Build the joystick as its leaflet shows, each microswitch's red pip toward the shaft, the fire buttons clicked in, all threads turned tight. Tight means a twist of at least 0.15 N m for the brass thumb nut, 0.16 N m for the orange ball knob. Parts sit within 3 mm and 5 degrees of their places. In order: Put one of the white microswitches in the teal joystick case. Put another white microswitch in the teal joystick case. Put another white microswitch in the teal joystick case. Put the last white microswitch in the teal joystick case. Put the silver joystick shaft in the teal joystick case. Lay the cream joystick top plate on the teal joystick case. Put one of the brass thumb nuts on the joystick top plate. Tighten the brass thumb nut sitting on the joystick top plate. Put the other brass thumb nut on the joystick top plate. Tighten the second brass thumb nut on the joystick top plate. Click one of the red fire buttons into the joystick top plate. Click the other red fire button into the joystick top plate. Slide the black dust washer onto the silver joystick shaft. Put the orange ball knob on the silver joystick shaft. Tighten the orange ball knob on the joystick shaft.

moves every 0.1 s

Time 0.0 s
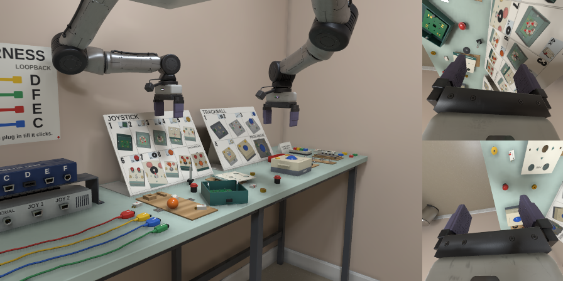C509 R562532553500600500427500569094e577461477 L462527564500600500427500568094e390476525

hold
B501500497
B502500488
B505500476
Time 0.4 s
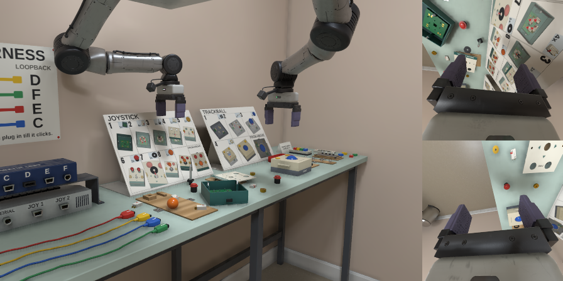C509 R564533551500600500429500570094e577461476 L465527564500600500428500570094e392476526

B507500464
B510501453
B512501444
B514501435
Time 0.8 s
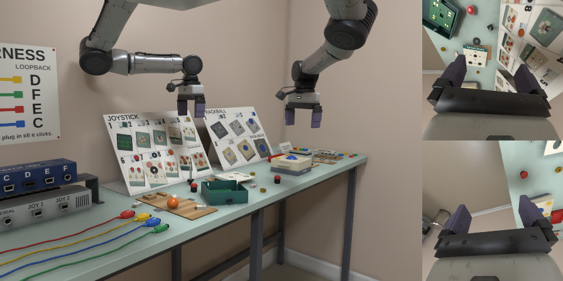C509 R582532543500600500439500579094e584461467 L485527569500600500439500579094e406476540

B515502428
B516504423
B517505420
B517505418
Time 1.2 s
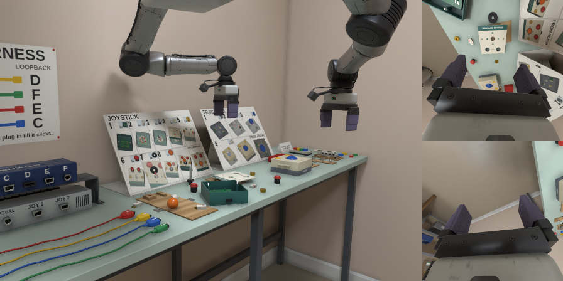C509 R606532525500600500458500591094e591461451 L518527572500600500458500591094e433476561

B516506418
B515507421
B514507425
B512507431
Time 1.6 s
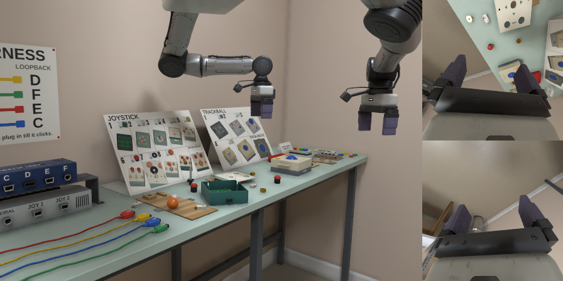C509 R625532502500600500480500598094e594461433 L550527568500600500479500598094e465476576

B510507439
B508507449
B507506459
B505504469
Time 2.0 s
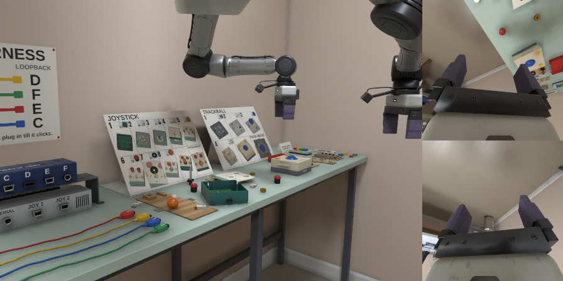C509 R634532487500600500494500600094e593461422 L568527563500600500493500600094e488476583

B503502481
hold
hold
hold
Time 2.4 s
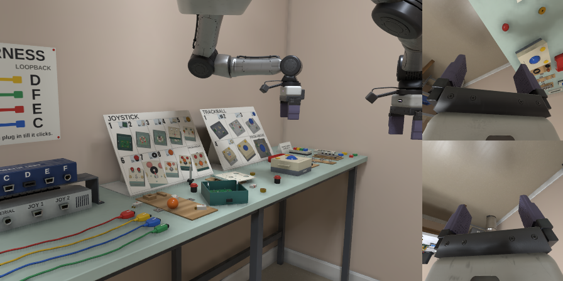C509 R635532485500600500496500600094e592461420 L571527562500600500496500600094e493476584

hold
hold
L496505499500497502500
L490513499500493504460
L480528497499486508460
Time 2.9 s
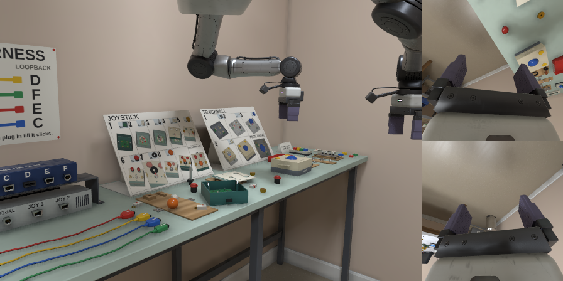C509 R635532485500600500496500600094e592461420 L569529562497600500491500600094e492477583

L472540496498481511460
L467550494496477513460
L465554494495475514460
L465556493494475514460
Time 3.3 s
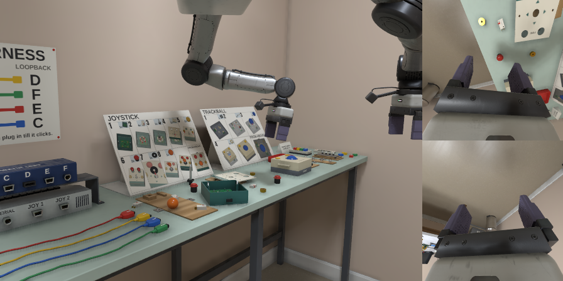C509 R635532485500600500496500600094e592461420 L557549560481598491461500592066e487484574

L466556493493476513465
L469554493492477511500
L472551494493479510500
L478542495494483507500
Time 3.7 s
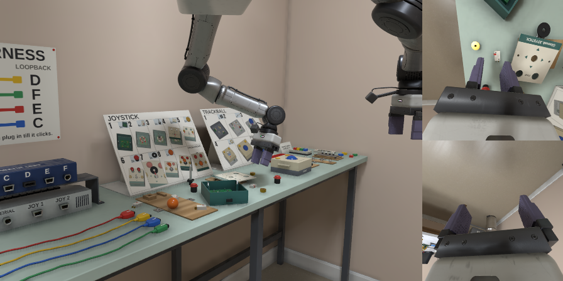C509 R635532485500600500496500600094e592461420 L543571557470591473433500574031e485491563

L484533496495488505500
L491521498497493503500
L496512499499496501500
hold
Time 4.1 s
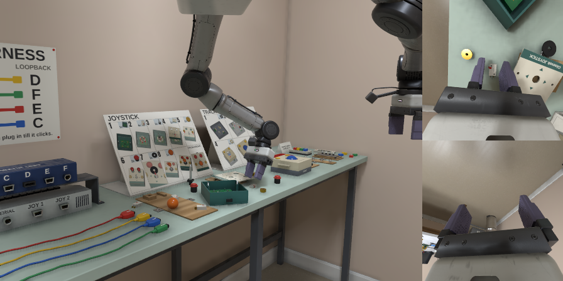C509 R635532485500600500496500600094e592461420 L539582556470588464424500565031e487494559

L499501501
hold
L500500500
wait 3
L500503500500498500500
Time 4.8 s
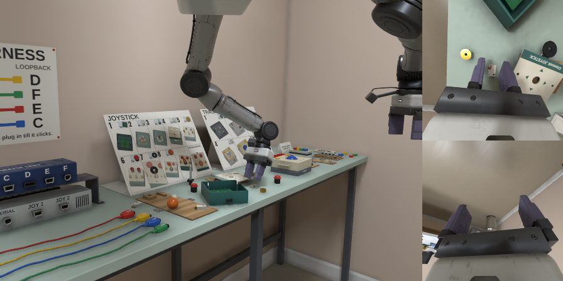C509 R635532485500600500496500600094e592461420 L539582556470588464424500565031e487494559

L499507500500495500500
L499512500500494500500
L499515500500494500480
L500513499
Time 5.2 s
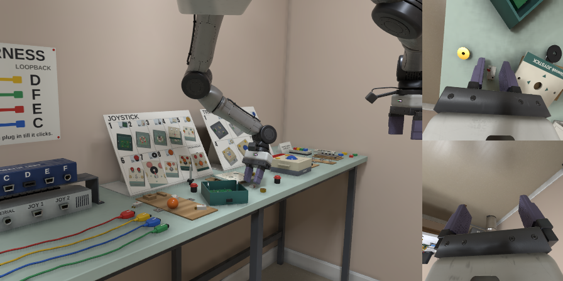C509 R635532485500600500496500600094e592461420 L538586556472588462419500559031e489495557

L500508500
L500504500500500500500
hold
hold
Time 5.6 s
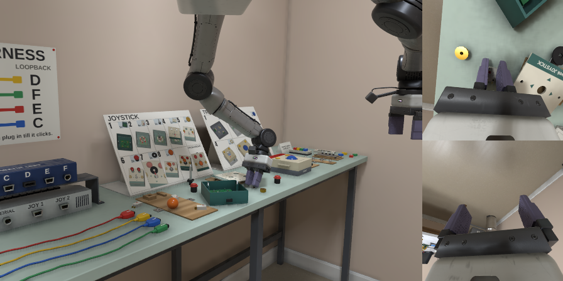C509 R635532485500600500496500600094e592461420 L538589556473588462418500558018e490496556

hold
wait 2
L499496500
L498490499500501500500
L492481495500505500500
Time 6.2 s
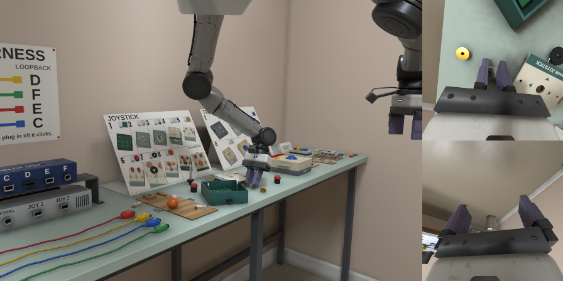C509 R635532485500600500496500600094e592461420 L538587555473588462419500558018e488496556

L485473489500510501500
L474469481500516501500
L466469475499522500500
L458475470499526500500
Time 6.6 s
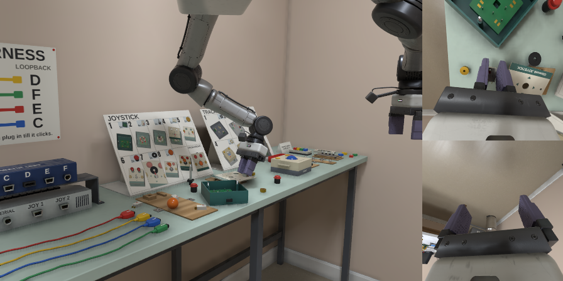C509 R635532485500600500496500600094e592461420 L529575549465588469433500574018e476490560

L456483467499528501500
L458496468500527501500
L464506473500524500500
L474513480500518500500
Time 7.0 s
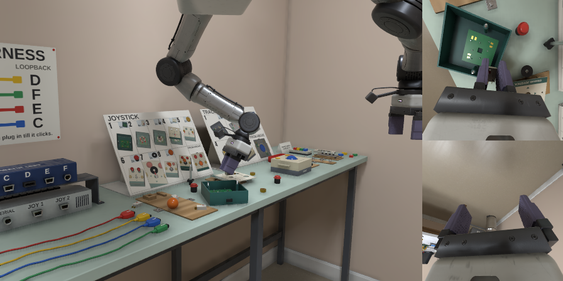C509 R635532485500600500496500600094e592461420 L512572536456588484465500594018e467485561

L483515487500511500500
L493513494500505500500
L497508498
L499504500500501500500
